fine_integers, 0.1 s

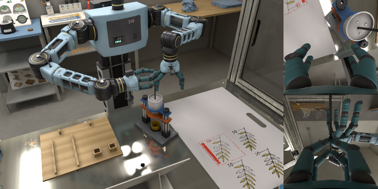R 505 -62 311, 10 100 1, -100 10 0, 0, tips 19 -8 131, 19 8 131, -19 9 131, -19 -8 131. L 485 34 219, 0 0 -100, -47 -88 0, 100, tips 18 58 131, 19 -58 131, -19 -57 131, -19 58 131. Base. Camera 1208 -498 794, -72 39 -57, 49 87 -4
50489,-6153,31077,-11327,12452,11386,4,1854,-777,13061,1857,848,13070,-1857,853,13085,-1857,-774,13071,48459,3378,21900,-30488,7562,-33,10008,1836,5826,13132,1857,-5802,13115,-1857,-5743,13137,-1857,5767,13128,0,0,0

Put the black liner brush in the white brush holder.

50442,-6119,26351,-11390,12442,11327,0,1854,-308,12863,1857,-38,12717,-1857,124,12778,-1857,-7,12720,48480,3378,21884,-30484,7561,-27,10049,1839,5845,13128,1857,-5833,13108,-1857,-5778,13128,-1857,5803,13120,17,-2,0
